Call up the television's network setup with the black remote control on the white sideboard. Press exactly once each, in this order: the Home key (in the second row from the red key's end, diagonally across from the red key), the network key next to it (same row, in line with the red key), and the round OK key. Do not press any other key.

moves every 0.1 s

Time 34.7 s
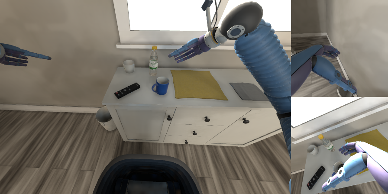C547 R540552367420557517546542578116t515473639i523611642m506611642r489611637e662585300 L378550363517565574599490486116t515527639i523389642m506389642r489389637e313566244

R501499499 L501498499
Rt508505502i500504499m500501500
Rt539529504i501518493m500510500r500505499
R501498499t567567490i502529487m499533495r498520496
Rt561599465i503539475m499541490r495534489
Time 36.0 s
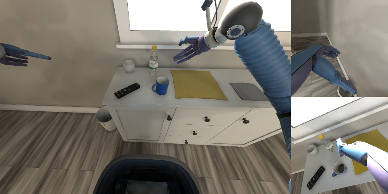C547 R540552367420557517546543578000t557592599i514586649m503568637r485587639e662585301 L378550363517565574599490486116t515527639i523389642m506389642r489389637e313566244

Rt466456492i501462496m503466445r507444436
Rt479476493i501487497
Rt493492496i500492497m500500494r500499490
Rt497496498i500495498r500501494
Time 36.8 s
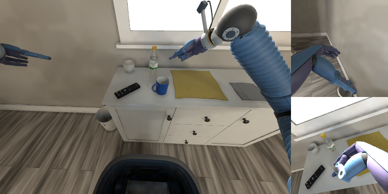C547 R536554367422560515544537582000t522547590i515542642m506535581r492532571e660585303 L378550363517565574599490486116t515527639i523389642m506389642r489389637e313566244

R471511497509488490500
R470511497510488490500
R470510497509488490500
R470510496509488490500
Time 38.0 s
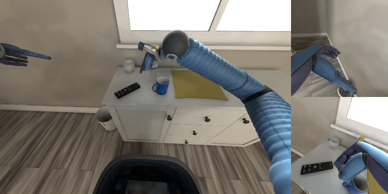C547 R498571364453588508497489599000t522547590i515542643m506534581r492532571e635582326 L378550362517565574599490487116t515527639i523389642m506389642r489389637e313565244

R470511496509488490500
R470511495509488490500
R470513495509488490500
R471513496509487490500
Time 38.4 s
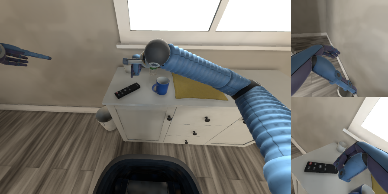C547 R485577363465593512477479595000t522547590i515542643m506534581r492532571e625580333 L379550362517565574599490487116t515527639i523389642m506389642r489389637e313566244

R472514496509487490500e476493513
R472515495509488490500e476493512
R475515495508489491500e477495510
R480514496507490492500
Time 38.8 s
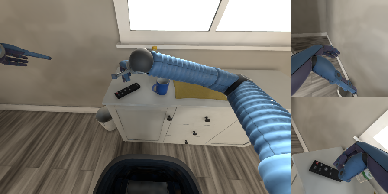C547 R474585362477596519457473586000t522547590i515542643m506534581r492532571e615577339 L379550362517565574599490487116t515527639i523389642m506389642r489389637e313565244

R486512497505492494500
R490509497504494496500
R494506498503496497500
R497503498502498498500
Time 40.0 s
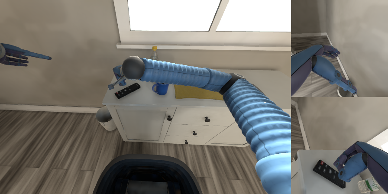C547 R468590362483596524446471579000t522547590i515542643m506534581r492532571e611576341 L379550362517565574599490486116t515527639i523389642m506389642r489389637e313565244

R502497498
hold
hold
hold
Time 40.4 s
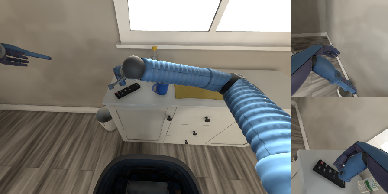C547 R469590362483596524446471579000t522547590i515542643m506534581r492532571e611576340 L379550362517565574599490486116t515527639i523389642m506389642r489389637e313565244

R500507499
R500517500
R500524500e500515497
R500525499e501515496
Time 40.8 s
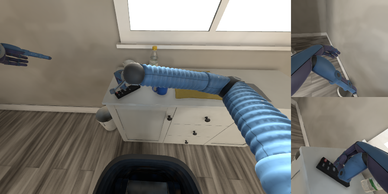C547 R468598362484596524446471579000t522547590i515542643m506534581r492532571e611580339 L379550362517565574599490486116t515527639i523389642m506389642r489389637e313565244

R500521499
R500514499
R501511499
R501508500
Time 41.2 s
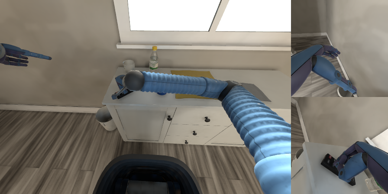C547 R468605362483596524446471579000t522547590i515542642m506534581r492532571e612585338 L379550362517565574599490486116t515527639i523389642m506389642r489389637e313565244

R501504500
R501502499
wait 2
R501496499i500501500
R500491500
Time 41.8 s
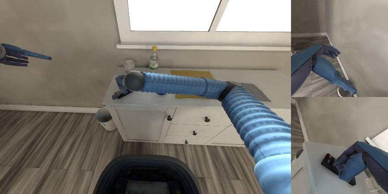C547 R468605362483596524446471579000t522547590i515542642m506534581r492532571e612586338 L379550363517565574599490486116t515527639i523389642m506389642r489389637e313565244

R496488505
R493490509
R493495509e492495505
R494500507
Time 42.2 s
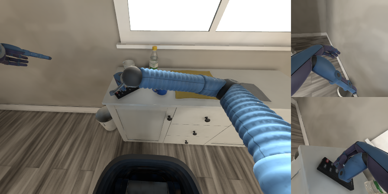C547 R466602365484596524446471579000t522547590i516542642m506535581r492532571e609583339 L379550362517565574599490486116t515527639i523389642m506389642r489389637e313565244

R497504504
R499505501
R500506499
R501505499
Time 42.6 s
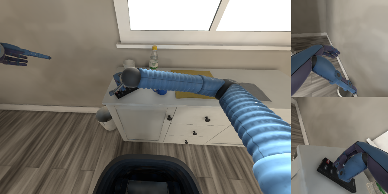C547 R465604367484596524446471579000t522547590i516542642m506535581r492532571e608584339 L379550362517565574599490486116t515527639i523389642m506389642r489389637e313565244

R501503499
hold
hold
R501495500
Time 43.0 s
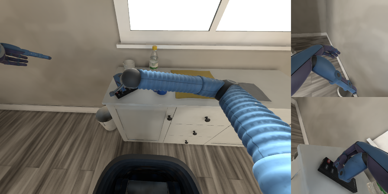C547 R465605367483596524446471579000t522547590i516542642m506535581r492532571e608585339 L379550362517565574599490486116t515527639i523389642m506389642r489389637e313565244

R503490500i500500501
R509488501
R516490503e513493497
R517496503i500499499e515495495
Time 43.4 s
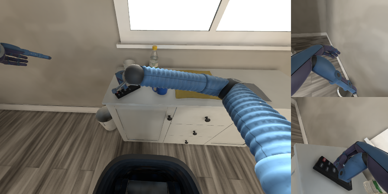C547 R469601368483596524446471579000t522547590i516542643m506535581r492532571e612583338 L379550362517565574599490486116t515527639i523389642m506389642r489389637e313565244

R515501503
R509505501
R504506500
R501506500
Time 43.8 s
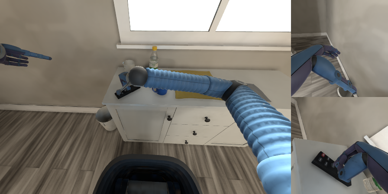C547 R472604369483596524446471579000t522547590i516541642m506535581r492532571e616584337 L379550363517565574599490486116t515527639i523389642m506389642r489389637e313566244

R501505500
hold
Ri500501501
R501501499
hold
R501500499
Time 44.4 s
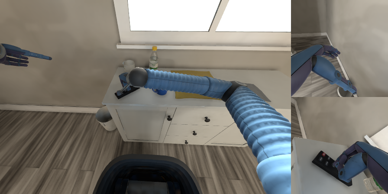C547 R472605369483596524446471579000t522547590i516542642m506535581r492532571e616585336 L379550363517565574599490486116t515527639i523389642m506389642r489389637e313565244

R501496499i499501501
R501490499
R501481498i499501500
R502473496e498484506
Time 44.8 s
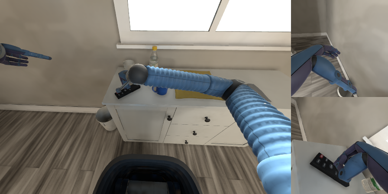C547 R472600368483596524446471579000t522547590i515543643m506535581r492532571e616583337 L379550362517565574599490486116t515527639i523389642m506389642r489389637e313565244

R506465492i500499499e500479506
R509460488e503478504
R512459483e505477502
R514461480e506477502
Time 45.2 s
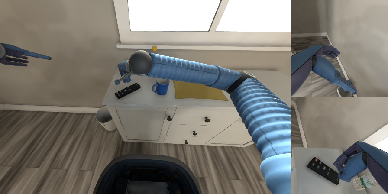C547 R476584363483596524446471579000t522547590i515542642m506535581r492532571e617573338 L379550362517565574599490486116t515527639i523389642m506389642r489389637e313565244

R514466480
R513470484
R509477488
R505484492
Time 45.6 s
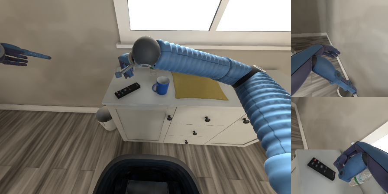C547 R480573357483596524446471579000t522547590i515542642m506535581r492532571e620565338 L379550362517565574599490486116t515527639i523389642m506389642r489389637e313565244

R503492495
R502496498
hold
hold
Rt500500502i500504501
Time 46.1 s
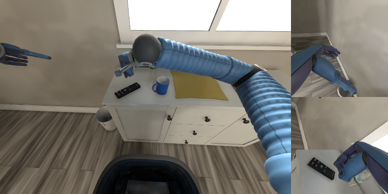C547 R480572356483596524446471579000t522547590i515542642m506535581r492532571e620564338 L379550362517565574599490486116t515527639i523389642m506389642r489389637e313565244

Rt499496522i498521505m500499512r500499506
Rt496473546i500543505m498518541r498504531
Rt494444546i504555500m497552556r497530557
Rt495434523i504543496m499565544r498571556
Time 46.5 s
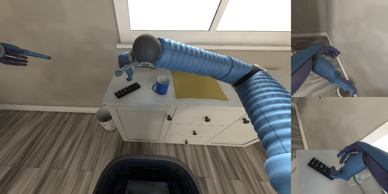C547 R480572356483596524446471579059t517507642i517593646m504568634r489547620e620564338 L379550362517565574599490486116t515527639i523389642m506389642r489389637e313565244

Rt497456503i507526495m502550517r500572532
Rt499480496i505511497m502527501
Rt500494498m501514499r501517499
Rt500497499r500506499
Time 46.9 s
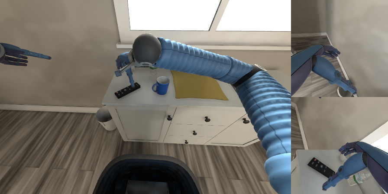C547 R480572356483596524446471579116t515475639i523611642m506610641r490610638e620564338 L379550362517565574599490486116t515527639i523389642m506389642r489389637e313565244

hold
hold
hold
hold
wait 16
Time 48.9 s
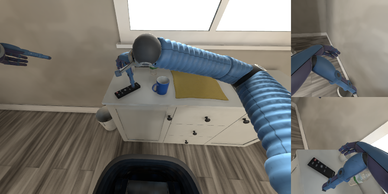C547 R480572356483596524446471579116t515473639i523611642m506611642r490612638e620564338 L379550362517565574599490486116t515527639i523389642m506389642r489389637e313565244

done
